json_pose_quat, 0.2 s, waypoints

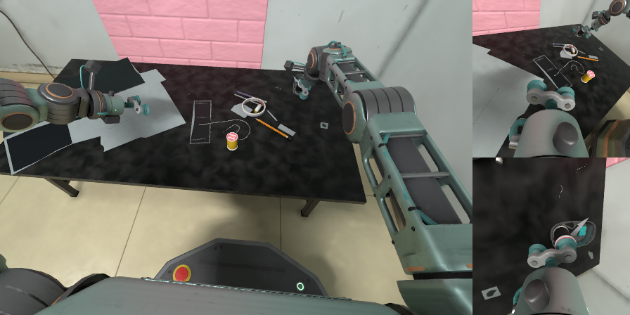R 821 -187 46, 39 4 -92, 92 7 39, 40. L 561 311 170, 61 -56 -56, -67 -74 2, 40. Camera 120 6 612, 55 5 -84, 9 -100 0
{"right": {"position": [0.821, -0.187, 0.046], "rotation": [0.133, 0.665, 0.720, 0.147], "gripper": 0.040}, "left": {"position": [0.561, 0.311, 0.170], "rotation": [0.176, 0.825, -0.312, 0.438], "gripper": 0.040}}

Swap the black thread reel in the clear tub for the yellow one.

{"right": {"position": [0.818, -0.188, 0.045], "rotation": [0.132, 0.665, 0.720, 0.147]}}
